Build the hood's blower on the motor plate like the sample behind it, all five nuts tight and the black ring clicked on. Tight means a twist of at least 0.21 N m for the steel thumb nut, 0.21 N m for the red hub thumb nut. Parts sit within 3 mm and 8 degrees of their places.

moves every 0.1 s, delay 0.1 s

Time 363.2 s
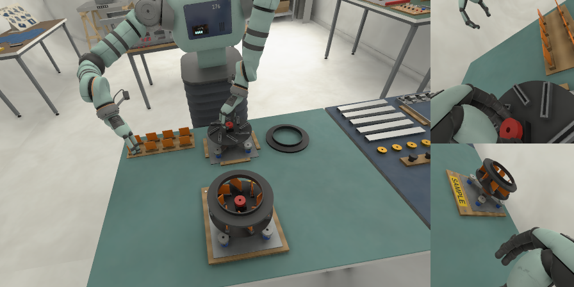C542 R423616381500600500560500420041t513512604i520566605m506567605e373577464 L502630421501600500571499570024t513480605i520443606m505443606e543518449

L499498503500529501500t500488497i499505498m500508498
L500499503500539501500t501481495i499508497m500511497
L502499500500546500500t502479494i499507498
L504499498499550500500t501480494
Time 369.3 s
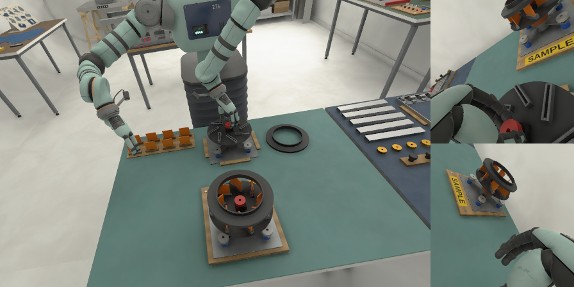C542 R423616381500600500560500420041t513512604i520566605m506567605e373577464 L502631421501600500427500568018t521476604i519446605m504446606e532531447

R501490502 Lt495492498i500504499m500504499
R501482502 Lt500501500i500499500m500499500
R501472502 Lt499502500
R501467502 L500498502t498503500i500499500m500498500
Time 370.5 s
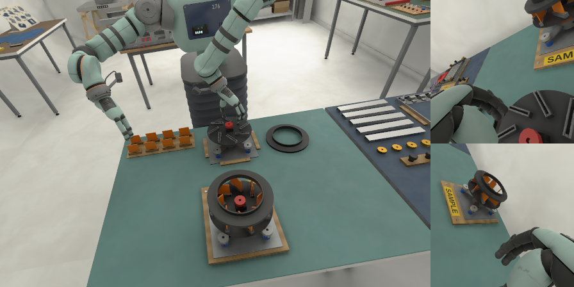C542 R422600382500600500560500420041t513512604i520566605m506567605e372569462 L506622420500600500412500548047t514490604i520430605m505430605e535526447

L530495494500449500500t499500500
L530496495500449499500
L530496495500449499500
L530497494500450500500
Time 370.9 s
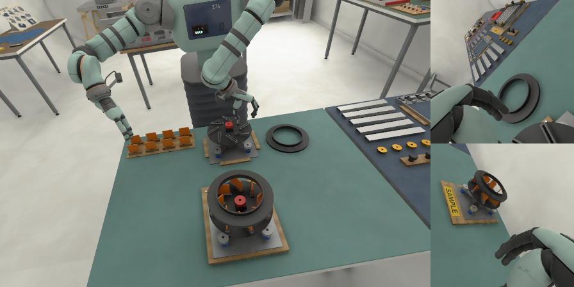C542 R423600382500600500560500420041t513512604i520566605m506567605e372569462 L519620418500600500403500474046t513490604i520432605m506431605e542531446

L530497494500450500500
L531496495500450500500
L531496495500449500500
L530497494500449500500
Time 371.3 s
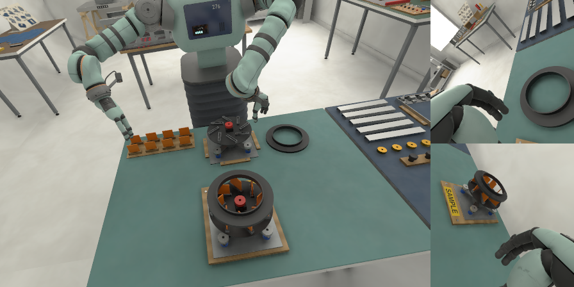C542 R423600382500600500560500420041t513512604i520566605m506567605e371569462 L532619415500600500449500414046t513490604i520432605m506431605e555537445

L530497494500450500500
L530497495500450500500
L530497495500450500500
L531497495500450500500
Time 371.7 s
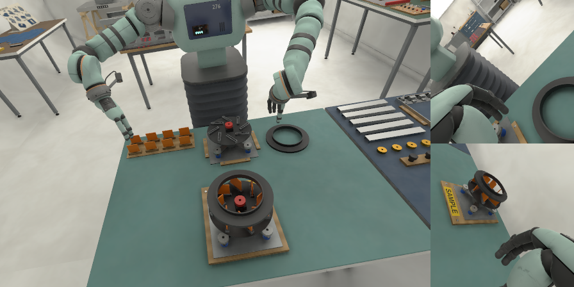C542 R423600382500600500560500420041t513512604i520566605m506567605e371569462 L545618412500600500524500403046t513490604i520432605m506431605e572542449

L530496495500449500500
L530496495500449500500
L530497495500449500500
L530497495500449500500
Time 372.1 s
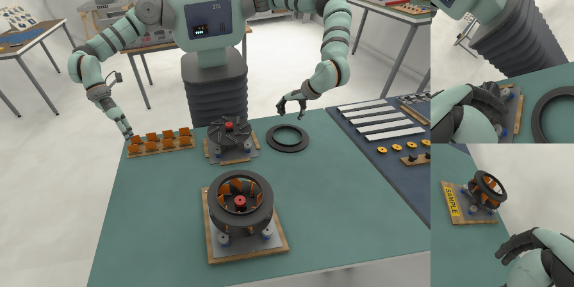C542 R423600382500600500560500420041t513512604i520566605m506567605e371569462 L558617409500600500585500448046t513490604i520432605m506431605e592544459

L529496495500449500500
L529496495499449500500
L529496495499449500500
L529497495500450500500
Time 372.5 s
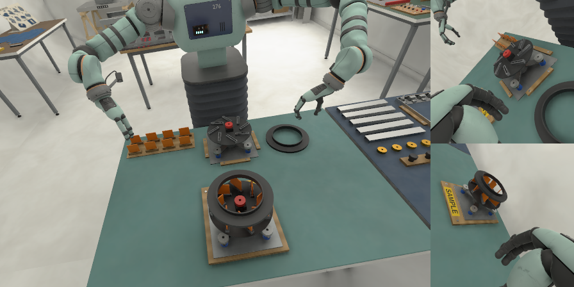C542 R423600382500600500560500420041t513512604i520566605m506567605e371569462 L571616407500600500597500523046t513490604i520432605m506431605e607542474

L527497494500452500500
L524496495499456500500
L518496496499465500500
L512497497500476500500
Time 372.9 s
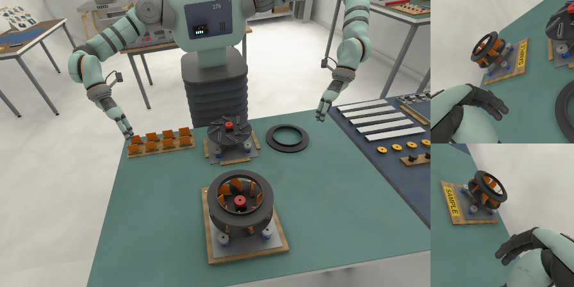C542 R423600382500600500560500420041t513512604i520566605m506567605e372569462 L584616404500600500558500582046t513490604i520432605m506431605e612534483

L507498499500487500500
hold
hold
hold
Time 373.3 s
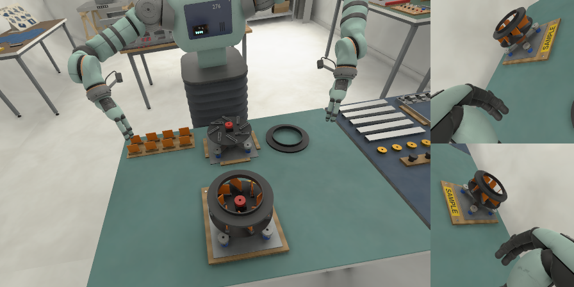C542 R423600382500600500560500420041t513512604i520566605m506567605e372569462 L587615403500600500538500593046t513490604i520432605m506431605e610527482

hold
hold
L498498501
hold
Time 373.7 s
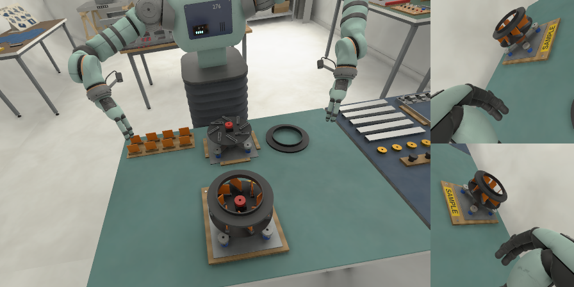C542 R423600382500600500560500420041t513512604i520566605m506567605e372569462 L587615404500600500538500593046t513490604i520432605m506431605e610527482

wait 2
L500499502
R502498502499498499500
R505496504498496498500
R509494506497493496500e498497501
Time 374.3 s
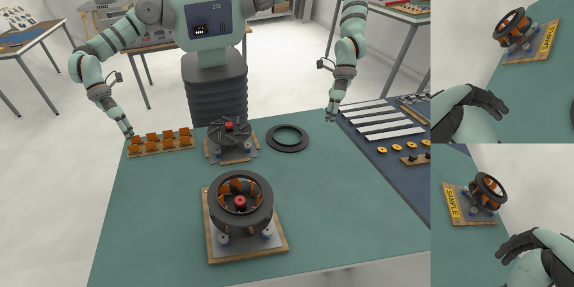C542 R423600382501600499562499421041t513512604i520566605m506567605e371569462 L587615404500600500538500593046t513490604i520432605m506431605e610527482

R512492507497490494500e496494502
R514489509495488492500e495494504
R517485510493487490500e494494506
R519482512492486487500e494492506
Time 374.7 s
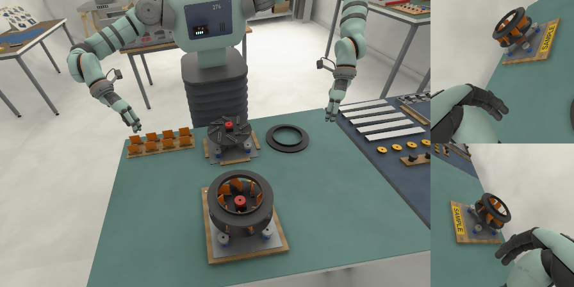C542 R429596385511599494573487432041t513512604i520566605m506567605e369567463 L587615404500600500538500593046t513490604i520432605m506431605e610527482

R520479513491487485500e494492507
R520475512490489484500e493491508
R518472511489491483500e493489508
R515469509488494481500e493489509
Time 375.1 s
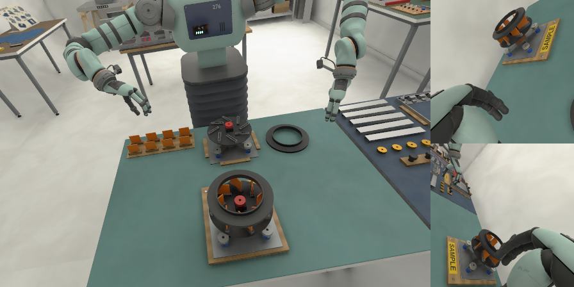C542 R439587390535592485578462450041t513512604i520566605m506567605e366563467 L587615404500600500538500592046t513490604i520432605m506431605e610527482

R511466506488499480500e493488510
R505468502489504481500e493488511
R499471499491509483500e493488512
R493475495493513486500e494486511
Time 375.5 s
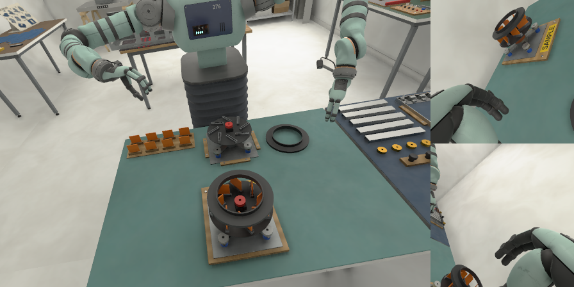C542 R443572391558575470563435458041t513512604i520566605m506567605e362557472 L587615404500600500538500592046t513490604i520432605m506431605e610527482

R486482491496517489500e495486510
R479491490500521493500e495484511
R475502491505522498500
R472512495509522502500 L500498501
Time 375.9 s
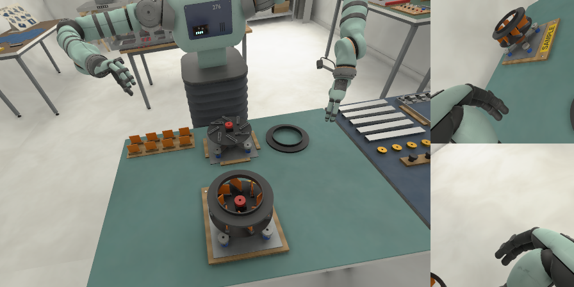C542 R436567386556567451540426446041t513512604i520566605m506567605e359550478 L587615404500600500538500593046t513490604i520432605m506431605e610527482

R470519500511522505500e497485511
R470526506515520508500e498486510
R471531513518516511500e499487508
R474533519520513512500e499486508
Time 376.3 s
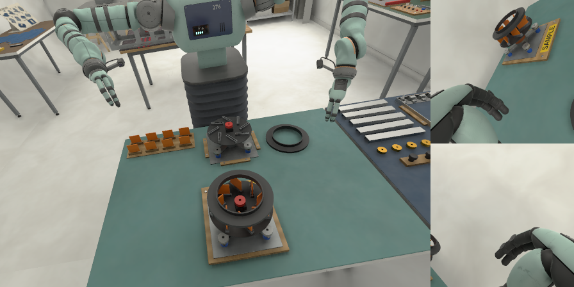C542 R422577386533581451526442423041t513512604i520566605m506567605e358542482 L587615404500600500538500593046t513490604i520432605m506431605e610527482

R477532525521511512500e500485507
R480530529521508511500e500487507
R484525530520505510500e500489506
R487521530518503508500e501491504
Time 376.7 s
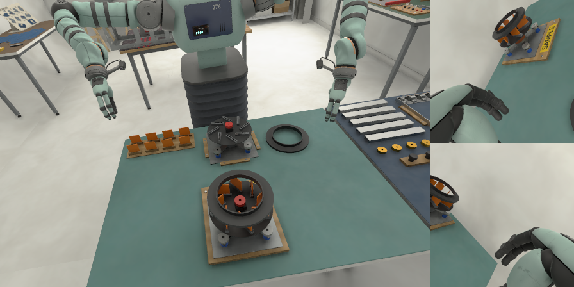C542 R411592397512596475522473406041t513512604i520566605m506567605e358536486 L587615404500600500538500593046t513490604i520432605m506431605e610527482

R490517527516501507500
R493512523513500505500
R496508518510500504500
R498503511506500502500
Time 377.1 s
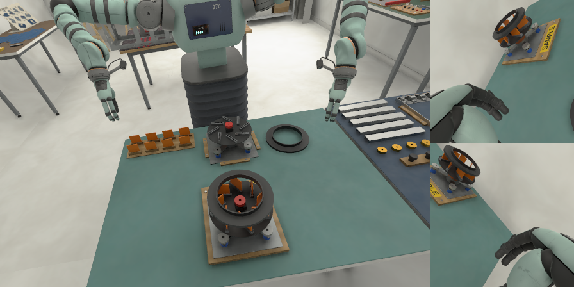C542 R406600408502600496522496403041t513512604i520566605m506567605e358532488 L587615404500600500538500593046t513490604i520432605m506431605e610527482

R499500505
hold
hold
R498510504500501501500t500501500i500499500m500499500
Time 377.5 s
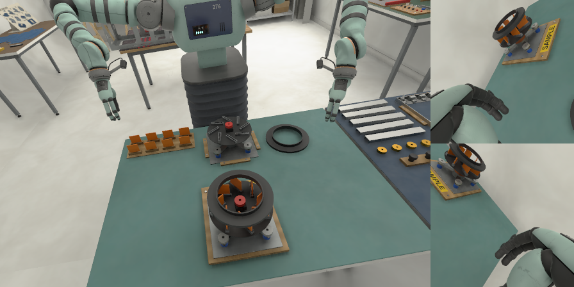C542 R406601410500600500522500402041t513512604i520566605m506567605e358531488 L587615404500600500538500593046t513490604i520432605m506431605e610527482

R497525507500503501500t500507500i500495500m500493500
R495540509500504500500t500510500m500490500
R494551512500505500500t500504500i500495500m500495500
R493557514500506500500t500504500i500494500m500495500
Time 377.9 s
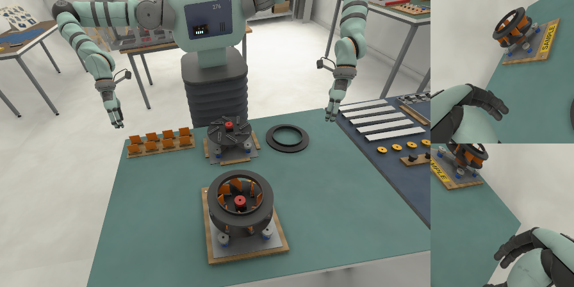C542 R404614413500600500518500402029t513519605i520562605m506560605e357537488 L587615404500600500538500593046t513490604i520432605m506431605e610527482

R493555513500505500500t500499500i500499500m500499500
R495544509500503500500t501508498i499496499m500495498
R498529506t500501500i500497500m500499500
R500514503500501501500t500506499i500496499m500497499
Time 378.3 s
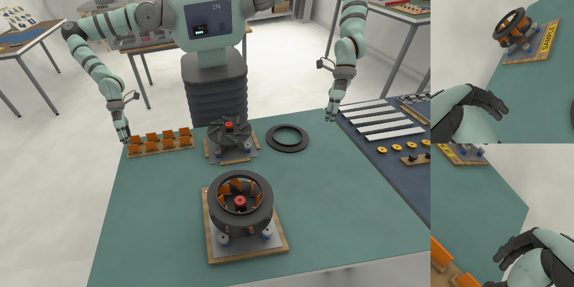C542 R401636417500600501512501401022t513522604i520558605m506556605e356554488 L587615404500600500538500593046t513490604i520432605m506431605e610527482

Rt501515496i499491498m499492498
Rt500501500i500499500m500499500
Rt501510497i499495499m500495498
Rt499491502i501504501m500505501
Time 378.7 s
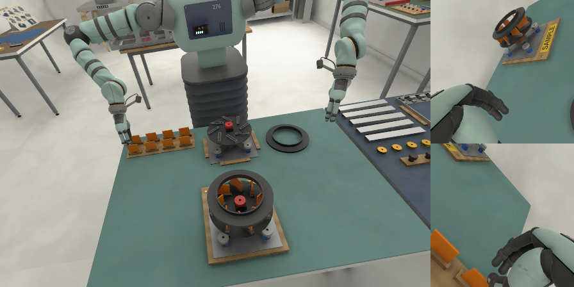C542 R402639417499600501511501401010t513530602i519552604m505552604e356557488 L587615404500600500538500593046t513490604i520432605m506431605e610527482

Rm500504501
hold
R500498500t500496501
hold
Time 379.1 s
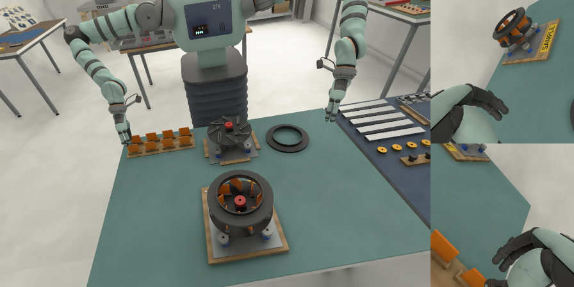C542 R401638417499600501511501401020t512523604i520555605m505556605e356557488 L587615404500600500538500593046t513490604i520432605m506431605e610527482

hold
hold
R500505502t500505500i500496500m500496500
R500511503499499499500
R499515503m500496500
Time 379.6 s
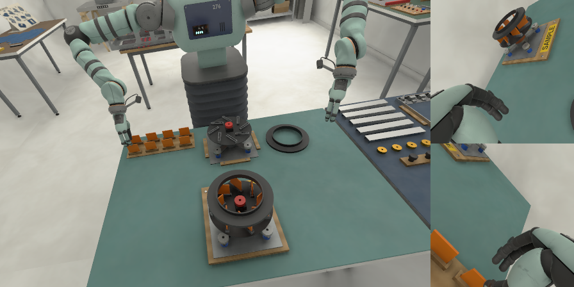C542 R401639417499600501511501401020t513523604i520555605m505555605e356558488 L587615404500600500538500593046t513490604i520432605m506431605e610527482

R499516502500499500500t500504500i500496500m500496500
R500512501t500504500i500496500m500496500
R501507501i500496500m500496500
Rt500504500i500496500m500496500
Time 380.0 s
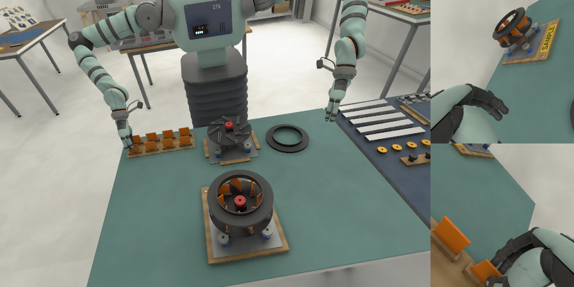C542 R401646417500600500512500401009t513528604i520550605m505550605e357564489 L587615404500600500538500593046t513490604i520432605m506431605e610527482

R500499501t500504500i500496500m500496500
Rt500504500i500496500m500495500
Rt500504500i500495500m500495500
R500497501t500503499i499499499m500499499
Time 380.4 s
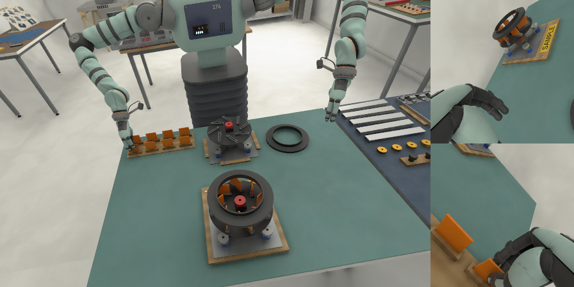C542 R401647417500600500512500401001t513532605i520546605m505546605e357565489 L587615404500600500538500593046t513490604i520432605m506431605e610527482

R500487501t501508497i499498499m500498498
R502474501500499500500t501514494i498496497m499496496
R511461503500494500500
R522454504500487500500i498493497m499494497
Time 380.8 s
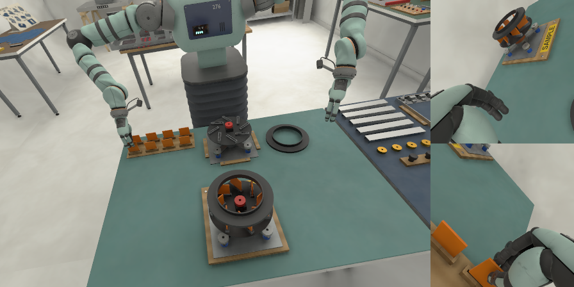C542 R401642417500600500513500401000t513534604i520545605m505545605e356560489 L587615404500600500538500593046t513490604i520432605m506431605e610527482

R537460507500477499500t501511496
R550471510500468499500
R558481510500464499500
R561489510500462499500
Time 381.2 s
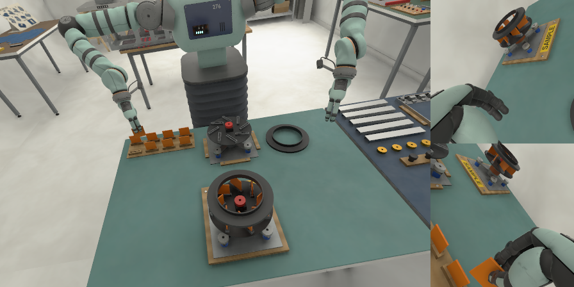C542 R416626420500600500544500410000t513534604i520545605m505545604e357549485 L587615404500600500538500593046t513490604i520432605m506431605e610527482

R562492511500461499500
R562492511500461499500
R563493511500461499500
R563493512500461499500
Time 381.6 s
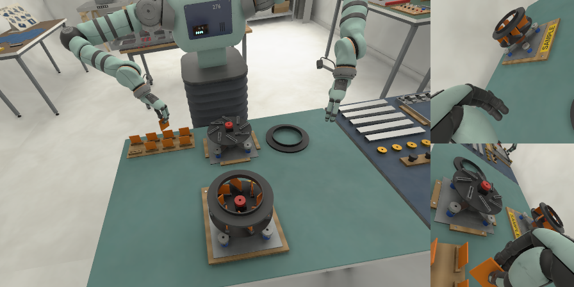C542 R442622425500600500585500448000t513534604i519545605m505545604e362557473 L587615404500600500538500593046t513490604i520432605m506431605e610527481

R563492512500461499500
R562492511500461499500
R562492511500462499500
R561493511500462499500
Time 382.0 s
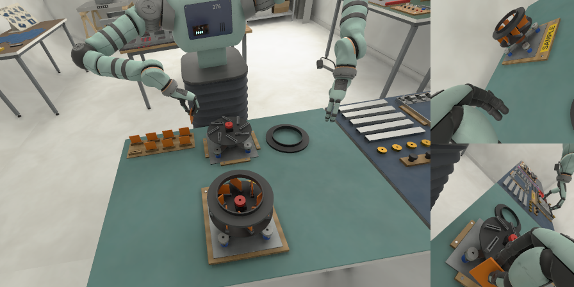C542 R470620430501600500600499504000t513534604i519545605m505545604e379567453 L587615404500600500538500593046t513490604i520432605m506431605e610527482

R557497511499464499500
R551501510499468499500
R536506508500478499500
R520510505500488499500
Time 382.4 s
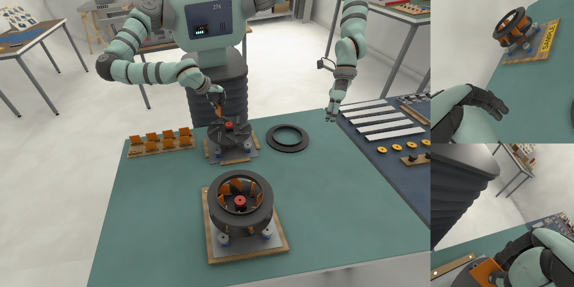C542 R495619435501600501583499555000t513534604i519545605m505545604e406572437 L587615404500600500538500593046t513490604i520432605m506431605e610527482

R507508503499495499500
R500503502
R498500501
R499499500500500500500
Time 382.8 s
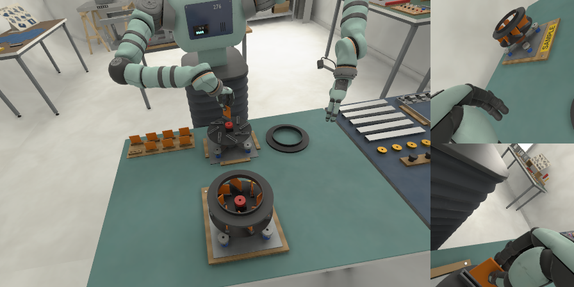C542 R500623436502600500576498565000t513534604i519545605m505545604e413575436 L587615404500600500538500593046t513490604i520432605m506431605e610527482

hold
hold
R498501501503500497500
R497504501505499495500
